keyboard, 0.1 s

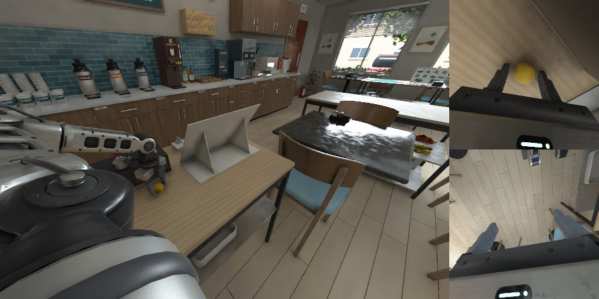R 373 34 -97, 0 100 0, -67 0 74, 110. L -272 461 435, 0 100 0, 33 0 95, 56. Base. Head 48 32. Camera 479, 0 54 84, 100 0 0

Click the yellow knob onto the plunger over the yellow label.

L> x31
